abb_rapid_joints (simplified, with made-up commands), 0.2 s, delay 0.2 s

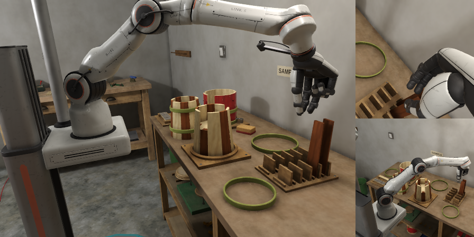R joints 34 48 56 -126 -70 132, 745 -325 241, -3 1 -100, 94 35 -2, 22, tips 21 45 176, 33 88 178, 9 88 178, -14 57 94, -30 55 85. Torso joints 585. Base. Camera 126 -1004 494, 25 92 -30, 96 -29 -8
MoveAbsJ [34.4,47.5,56.2,-126.5,-70.0,131.5], v10, fine, tool0;
g_MoveTo 21.6;
Set_thumb [21.1,45.0,176.3];
Set_index [33.3,87.5,178.1];
Set_middle [9.1,88.2,178.2];
Set_ring [-13.8,57.3,93.7];
Set_little [-30.0,55.1,84.7];
Set_torso [585.2];
Set_base [0.0,0.0,0.0];

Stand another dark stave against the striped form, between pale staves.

MoveAbsJ [33.9,47.1,58.0,-137.2,-54.4,144.9], v300, fine, tool0;
g_MoveTo 21.7;
Set_thumb [21.2,44.2,176.4];
Set_index [33.3,87.4,178.1];
Set_middle [9.0,88.5,178.2];
Set_ring [-13.8,57.5,93.6];
Set_little [-29.7,55.0,84.6];
